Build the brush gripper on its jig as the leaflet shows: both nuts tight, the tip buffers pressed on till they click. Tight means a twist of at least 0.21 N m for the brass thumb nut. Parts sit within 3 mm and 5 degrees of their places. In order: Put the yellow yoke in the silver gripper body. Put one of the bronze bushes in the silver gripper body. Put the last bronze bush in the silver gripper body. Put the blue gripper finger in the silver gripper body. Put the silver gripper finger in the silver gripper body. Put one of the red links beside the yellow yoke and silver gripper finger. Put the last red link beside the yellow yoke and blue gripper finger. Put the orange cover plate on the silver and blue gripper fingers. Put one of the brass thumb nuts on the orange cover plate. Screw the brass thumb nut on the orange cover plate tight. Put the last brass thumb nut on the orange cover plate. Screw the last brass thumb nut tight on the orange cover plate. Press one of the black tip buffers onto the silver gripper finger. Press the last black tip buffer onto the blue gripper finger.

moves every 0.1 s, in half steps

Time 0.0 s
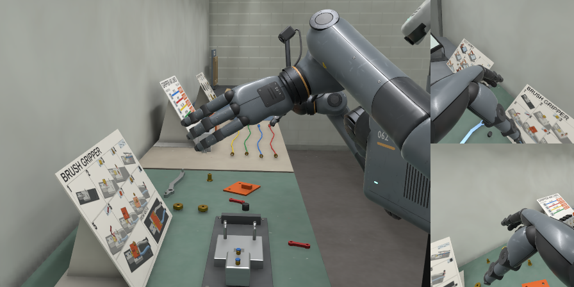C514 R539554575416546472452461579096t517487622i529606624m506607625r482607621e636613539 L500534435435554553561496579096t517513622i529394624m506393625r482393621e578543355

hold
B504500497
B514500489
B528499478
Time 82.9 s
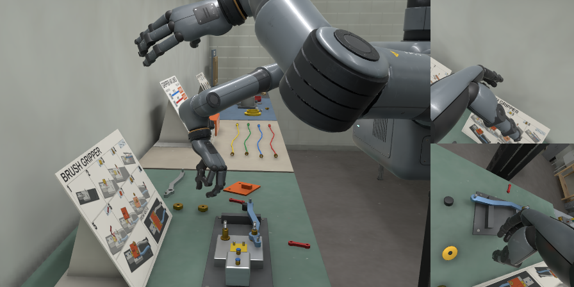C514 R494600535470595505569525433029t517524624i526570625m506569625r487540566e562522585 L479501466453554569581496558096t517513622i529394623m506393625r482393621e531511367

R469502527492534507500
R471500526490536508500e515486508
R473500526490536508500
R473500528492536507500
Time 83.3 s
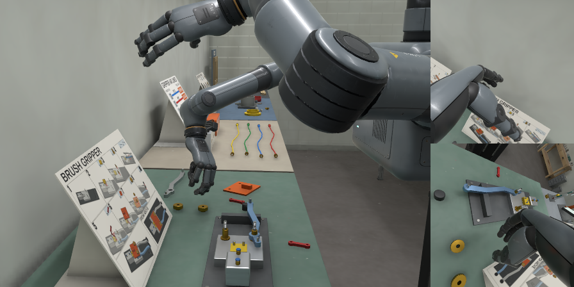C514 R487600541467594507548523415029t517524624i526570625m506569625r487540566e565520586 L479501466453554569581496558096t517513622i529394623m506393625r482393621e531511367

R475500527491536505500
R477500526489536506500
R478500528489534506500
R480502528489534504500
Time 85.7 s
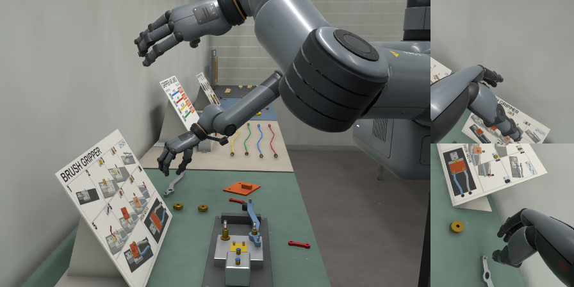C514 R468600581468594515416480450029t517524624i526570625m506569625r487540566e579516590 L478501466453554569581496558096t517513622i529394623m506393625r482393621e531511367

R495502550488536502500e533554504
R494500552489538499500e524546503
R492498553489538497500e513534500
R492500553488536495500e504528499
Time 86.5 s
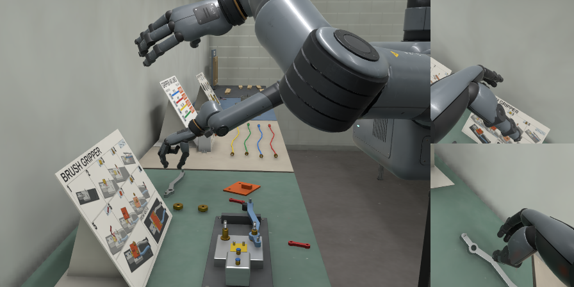C514 R466601604483598510401483503029t517524624i526570625m506569625r487540566e582528590 L479501466453554569581496558096t517513622i529394623m506393625r482393621e531511367

R495512563489532485500
R496522560488530483500
R497530549489526485500
R497536535489522487500
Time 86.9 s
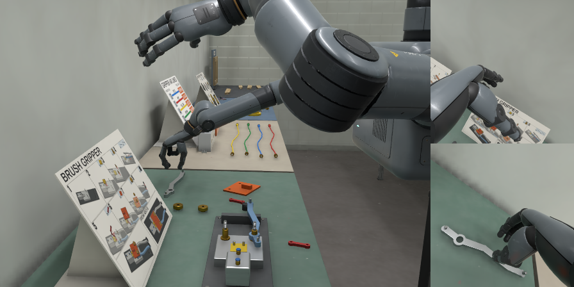C514 R466606616496600502403495525029t517524624i526570625m506569625r487540566e575532588 L479501466453554569581496558096t517513622i529394623m506393625r482393621e531511367

R497536518494516489500
R500532506498510494500
R500520500
hold
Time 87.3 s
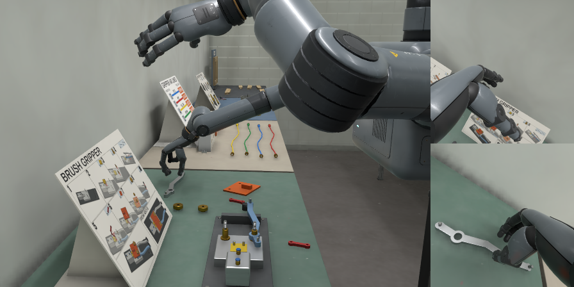C514 R466612617500600500405500531029t517524624i526570625m506569625r487540566e571537586 L479501466453554569581496558096t517513622i529394623m506393625r482393621e531511367

hold
hold
R501506502
R499512503
R498518501500498500500
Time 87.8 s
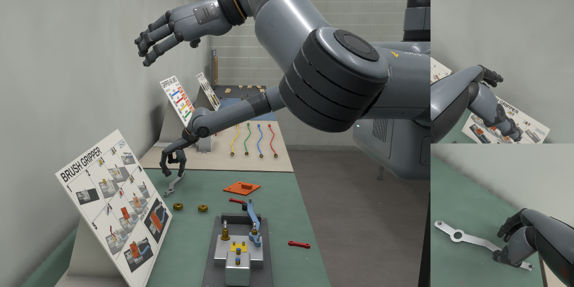C514 R466613618500600500405500531029t517524624i526570625m506569625r487540566e570537585 L479501466453554569581496558096t517513622i529394623m506393625r482393621e531511367

R497520499
R499522498
R500520500
R502520499
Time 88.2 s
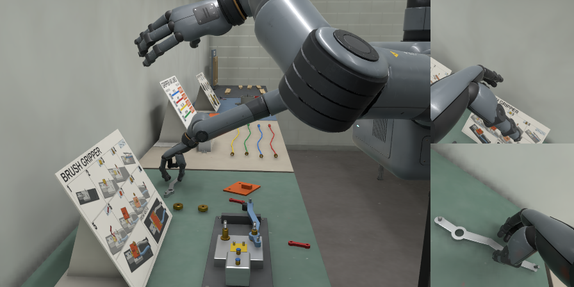C514 R465618618499600500405500530029t517524624i526570625m506569625r487540566e569540584 L479501466453554569581496558096t517513622i529394623m506393625r482393621e531511367

R502516499
R500512500
R500508500
hold
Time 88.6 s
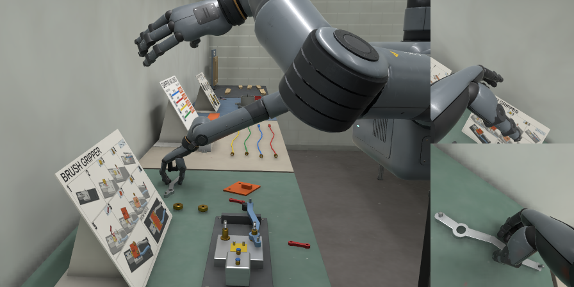C514 R465621618500600500405500530029t517524624i526570625m506569625r487540566e568542583 L479501466453554569581496558096t517513622i529394623m506393625r482393621e531511367

hold
Rt500505500i500496500m500497500
Rt500507500i499494500m500495500
Rm500495500
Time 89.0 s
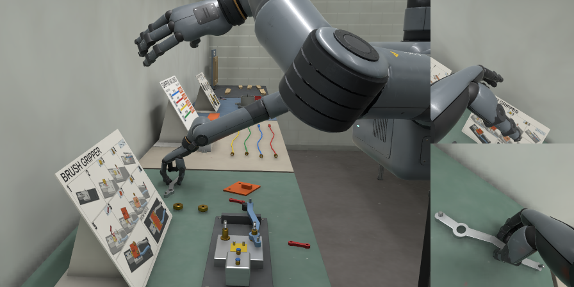C514 R465621618499600500405499530020t517529624i525566625m506566625r487540566e568542583 L479501466453554569581496558096t517513622i529394623m506393625r482393621e531511367

Rt500506500i499494500m500494500
Rt500505500i499494500m500494500
Rt500501500i499494500m500494500
Rt500505498i500497499m500497499
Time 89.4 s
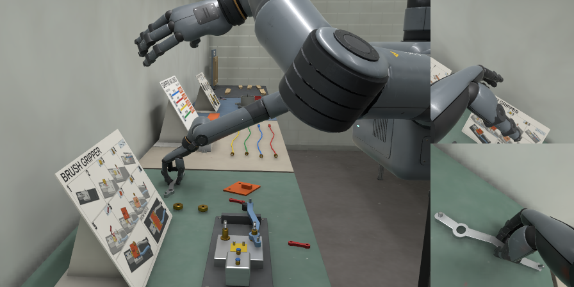C514 R465621618499600500405499530013t517531624i525561626m506561625r487540566e568542583 L479501466453554569581496558096t517513622i529394623m506393625r482393621e531511367

Rt502517494i499492497m500493496r500501498
Rt503528489i499489495m500490494r500500497
Rt504530488i499486495m500488494
Rr500500497
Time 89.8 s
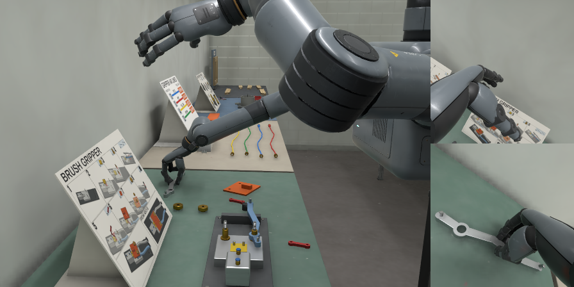C514 R465621618499600500405499530010t516534623i525560625m506561624r487540564e568542583 L479501466453554569581496558096t517513622i529394623m506393625r482393621e531511367

Ri499486495m500487494r500500497
Rt504527488r500500497
Ri499485494r500500497
hold
Rr500501497
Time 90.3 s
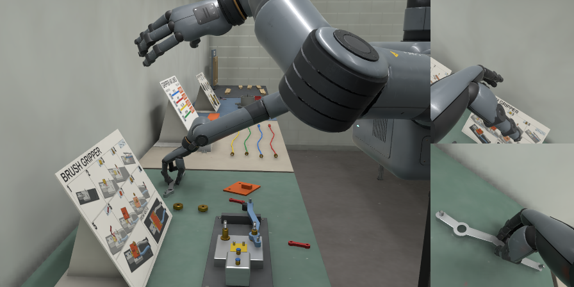C514 R465621618499600500405499530010t516534623i525561625m506561624r487540559e568542583 L479501466453554569581496558096t517513622i529394623m506393625r482393621e531511367

hold
R500496500
R500484500t504527489r500501499
R500468500
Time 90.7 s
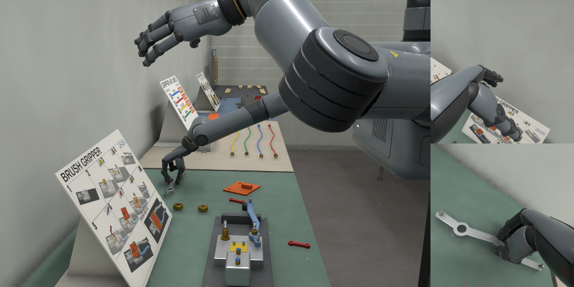C514 R465620618499600500405500531010t516534623i525561625m506561624r487541557e568541584 L478501466453554569581496558096t517513622i529394623m506393625r482393621e531511367

R500444500
R501424502
R500416500
R500420500
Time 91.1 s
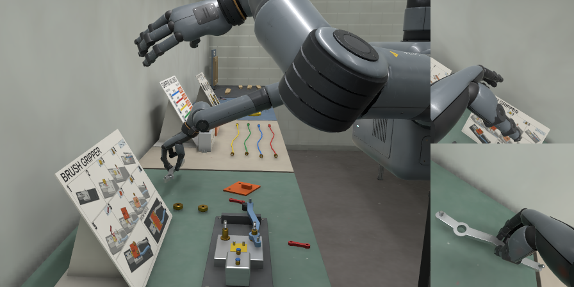C514 R465606618499600500405499530010t516534623i525560625m506561624r487542557e572534587 L479501466453554569581496558096t517513622i529394623m506393625r482393621e531511367

R500436500
R500456500
R500478500
hold
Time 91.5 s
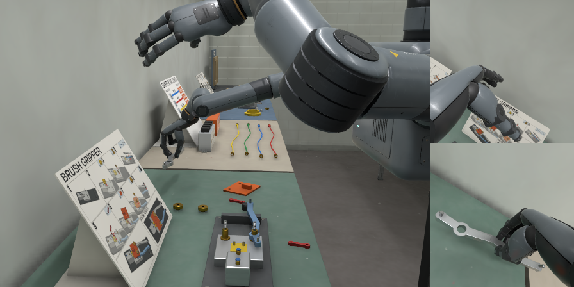C514 R465596618499600500405499530010t516534623i525560625m506561624r487542557e574529588 L479501466453554569581496558096t517513622i529394623m506393625r482393621e531511367

hold
hold
R500498500 B499500500
Re498492501 B491500500
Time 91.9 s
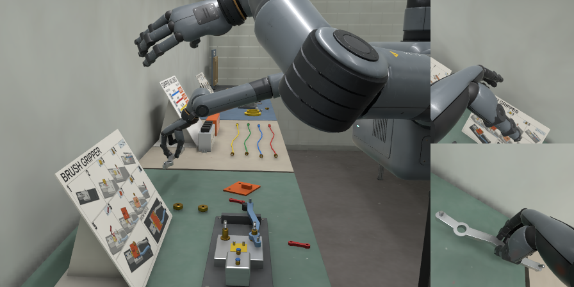C514 R465596618500600500405500530010t516534623i525560625m506561624r487542557e574529588 L479501466453555569581496558096t517513622i529394623m506393625r482393621e531511367

B477500500
R506494500500500500500 B462500500
B451500500
B446500501
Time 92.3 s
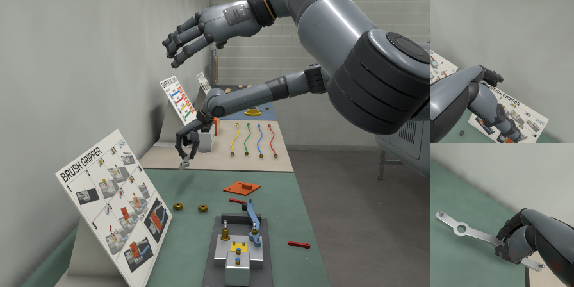C514 R482596617500600500405500530010t516534623i525560625m506561624r487542557e587528588 L496501465453555569581496558096t517513622i529394623m506393625r482393621e545511367

B445500501
B450500501
B461500501
B476500500
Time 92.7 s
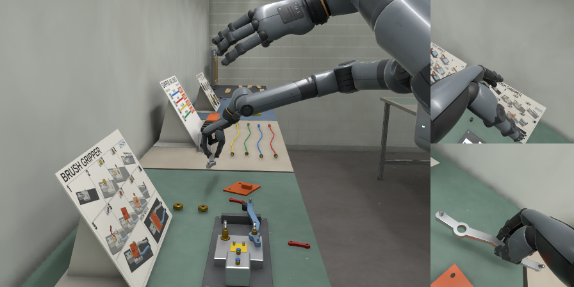C514 R502595617499600500405499530010t516534623i525560625m506561624r487542557e608528587 L517501464452554569581496559096t517513622i529394623m506393625r482393621e567511366

hold
hold
hold
R497500499
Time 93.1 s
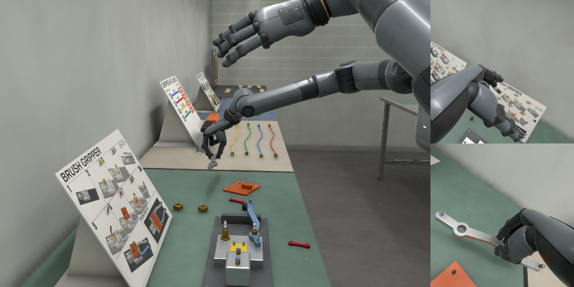C514 R502596617500600500405500530010t516534623i525560625m506561624r487542557e611528587 L516502465453555569581496558096t517513622i529394623m506393625r482393621e569511366

hold
hold
hold
hold
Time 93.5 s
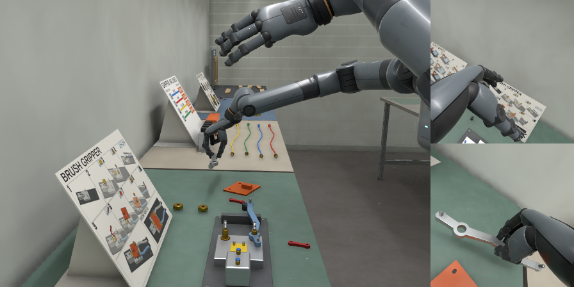C514 R503596617500600500405500530010t516534623i525560625m506561624r487542557e611528587 L517501464453554569581496558096t517513622i529394623m506393625r482393621e569511366

R500500487504500505500
R504498473507500510500
R508496453512502517500
R509496436514502523500
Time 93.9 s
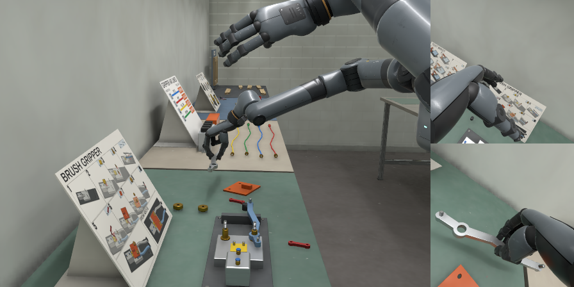C514 R503596610491599507405489530010t516534623i525560625m506561624r487542557e615526589 L516501465453554569581496558096t517513622i529394623m506393625r482393621e569511366

R510500415515500527500e551532507
R511502402514500531500e555558501
R511500398510500530500e549568495
R510498394506500525500e536570488
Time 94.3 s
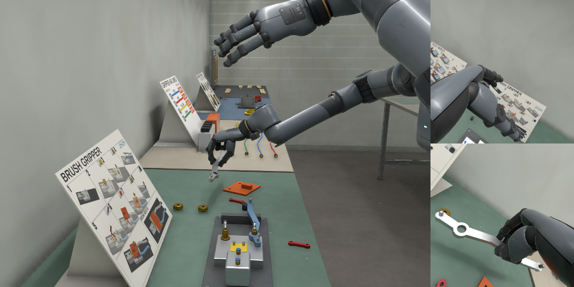C514 R504596589471594516410467528010t516534623i525560625m506561624r487542557e626536589 L516501465453555569581496558096t517513622i529394623m506393625r482393621e569511366

R508496393502500518500e519562486
R507496391497500511500e501548485
R504498389494498506500e493540485
R504498389492498502500e484538484
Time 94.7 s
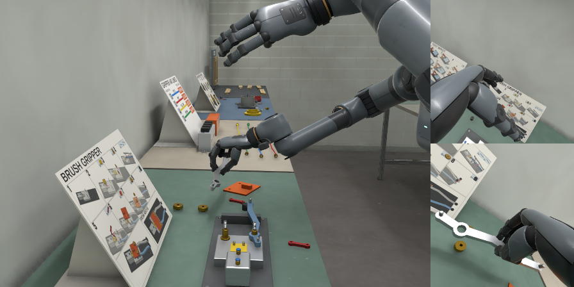C514 R505596565463592513412461528010t516534623i525560625m506561624r487542557e628547586 L516501464453554569581496558096t517513622i529394623m506393625r482393621e569511366

R505498391491498499500e476534483
R507498391489498493500
R504498389487498487500
R502496390487498479500
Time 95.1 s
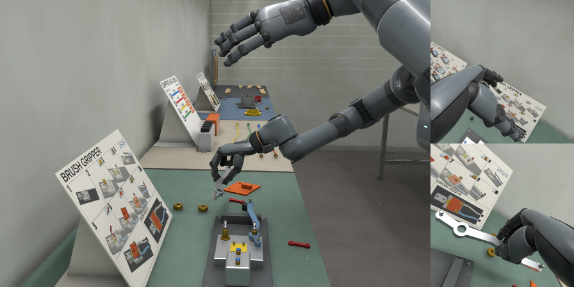C514 R507596542469595505410469531010t516534623i525560625m506561624r487542557e621555581 L516501465453554569581496558096t517513622i529394623m506393625r482393621e569511366

R501498392491498471500
R502498396493498466500e418518461
R502502407493498466500e421512458
R501504424497500470500e432510457
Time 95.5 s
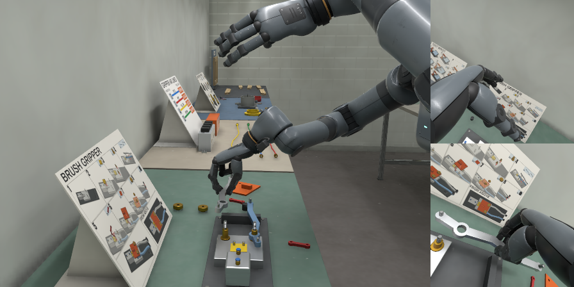C514 R507597521492600500405493531010t516534623i525560625m506561624r487542557e605560573 L516501464453554569581496558096t517513622i529394623m506393625r482393621e569511366

R501512451500500479500
R500516475499500490500
R502514493499500496500
R502504499
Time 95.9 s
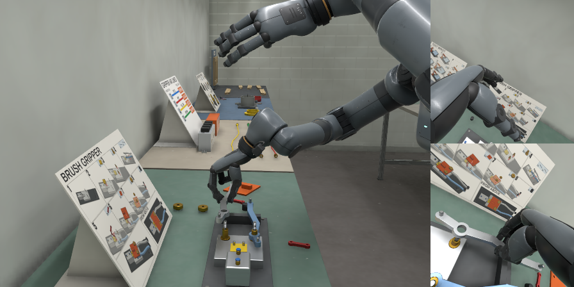C514 R508600516500600500405500531010t516534623i525560625m506561624r487542557e599561568 L516501464453554569581496558096t517513622i529394623m506393625r482393621e569511366

hold
hold
R500504500
R500510500501498502500
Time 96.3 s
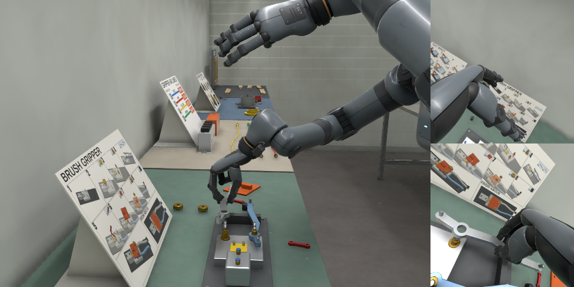C514 R508600516500600500405500531010t516534623i525560625m506561624r487542557e599561568 L516501464453554569581496558096t517513622i529394623m506393625r482393621e569511366

R502522499
R504530501501498504500
R504530499
R500524500
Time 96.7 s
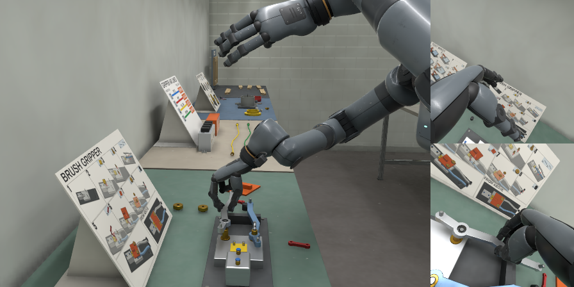C514 R508606516498600500405498530010t516534623i525560625m506561624r487542557e601563568 L516501464453554569581496558096t517513622i529394623m506393625r482393621e569511366

R500514500
hold
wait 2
R502498499t505527489i499485494r500501500
R502500499501500502500
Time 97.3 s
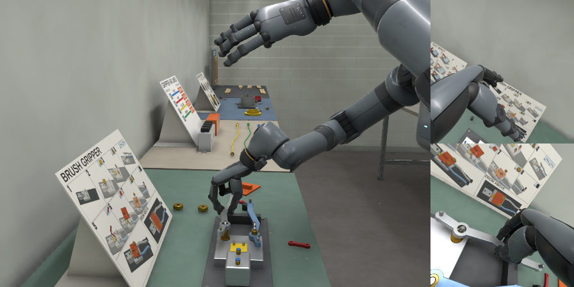C514 R508608516498600500405498530010t517534623i525560625m506561624r486542557e602564568 L516501464453554569581496558096t517513622i529394623m506393625r482393621e569511366

hold
R500502500
R500502500
R502502499
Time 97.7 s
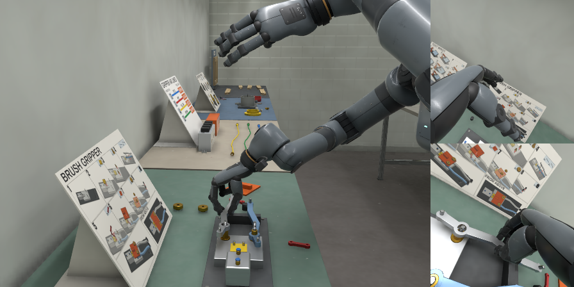C514 R508608516497600501405497530010t517534623i525560625m506560624r486543557e602564568 L516501464453554569581496558096t517513622i529394623m506393625r482393621e569511366

hold
R503500501
R501500502
hold
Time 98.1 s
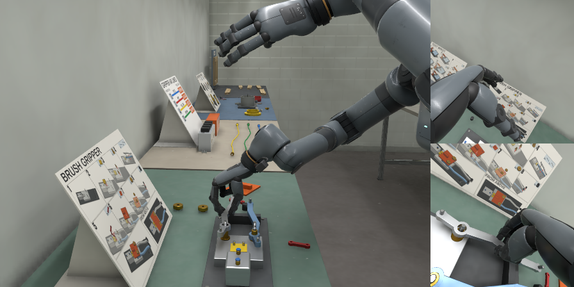C514 R508609516497600500405497530010t517534623i525560625m506560624r486543557e602564568 L516501464453554569581496558096t517513622i529394623m506393625r482393621e569511366

R497500499
R497502499
R499506498
R502510499
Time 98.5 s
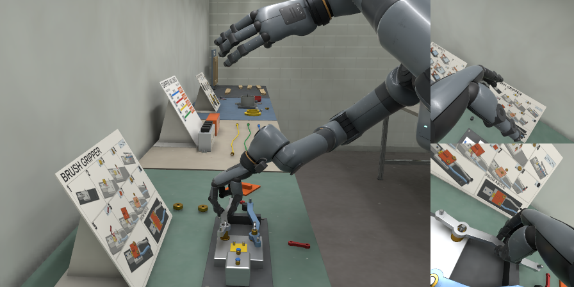C514 R508609516497600500405497530010t517534623i525560625m506561625r486543557e602565567 L516501464453554569581496558096t517513622i529394623m506393625r482393621e569511366

R502514499
R502514499
R502512499
R500508500
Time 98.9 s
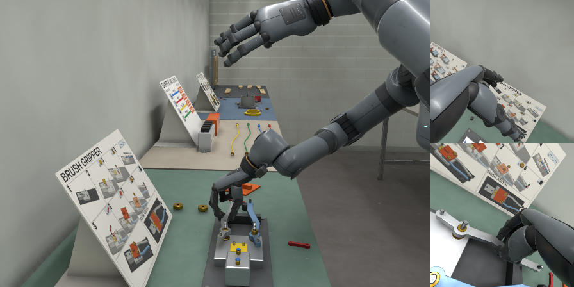C514 R508612516497600500405497530010t517534623i525560625m506560624r486543557e603566567 L516501464453554569581496558096t517513622i529394623m506393625r482393621e569511366

R500504500
hold
hold
R500500500502500499500
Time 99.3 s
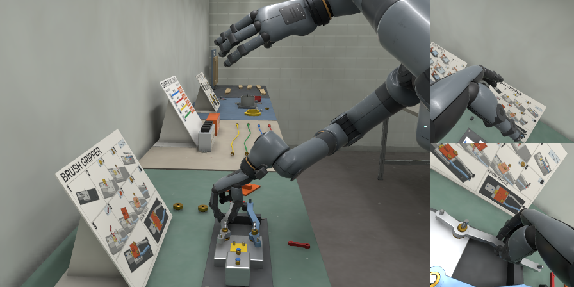C514 R508613516497600500405497530010t517534623i525560625m506560624r486543557e603566567 L516501464453554569581496558096t517513622i529394623m506393625r482393621e569511366

R500502500504498501500
R500502500504498501500
hold
hold
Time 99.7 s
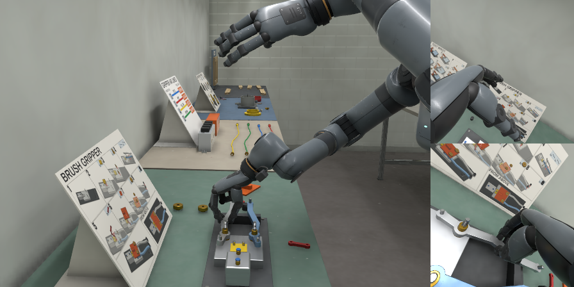C514 R508614516497600503404496529010t517534623i525560625m506560624r486543557e602566566 L516501464453554569581496558096t517513622i529394623m506393625r482393621e569511366

R502500499
R503500501500498500500
hold
hold
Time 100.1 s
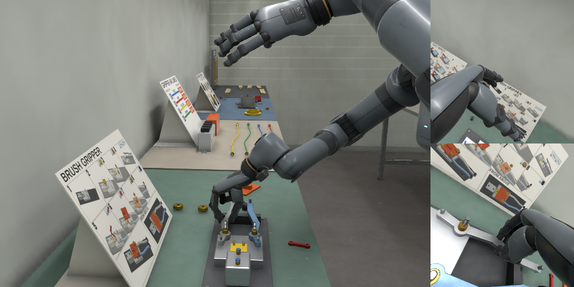C514 R508614516497600503404496528010t517534623i525560625m506560624r486543557e603566567 L516501464453554569581496558096t517513622i529394623m506393625r482393621e569511366

R500500500
hold
hold
R500500500t502514496i499492497m500493497
Rt500499500i500499500m500499500
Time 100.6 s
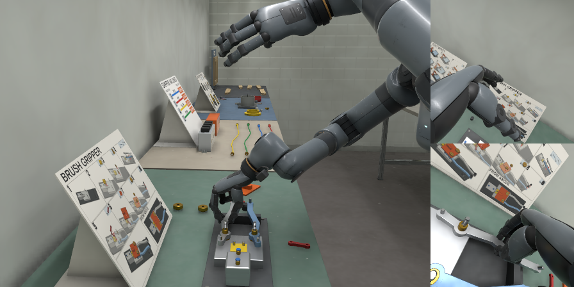C514 R508614516497600503404496528011t517533624i525561625m506560624r486543557e603566567 L516501464453554569581496558096t517513622i529394623m506393625r482393621e569511366

Ri500501500m500501500
Rt500499500i500502500m500502500
Rt500499500i500502500m500502500
Rt500498500i500503500m500503500
Rt500495500i500504500m500504500r500499504
